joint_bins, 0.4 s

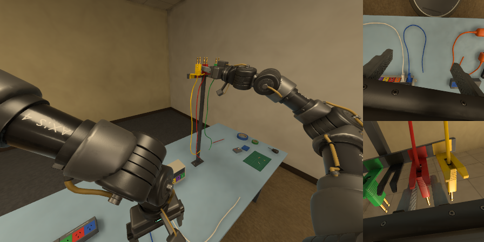R joints 109 68 -77 98 -25 -18 99, 679 -431 727, 97 20 14, -21 98 0, 27. L joints 135 -14 -110 120 -41 23 -134, 311 -56 330, 0 0 -100, 0 100 0, 110. Torso joints 787. Base. Head -25 26. Camera 133 -40 754, 81 -38 -44, -43 -90 0

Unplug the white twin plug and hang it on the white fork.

128 132 129 133 126 127 130 62 128 128 128 128 128 128 128 255 128 128 128 128 128 128
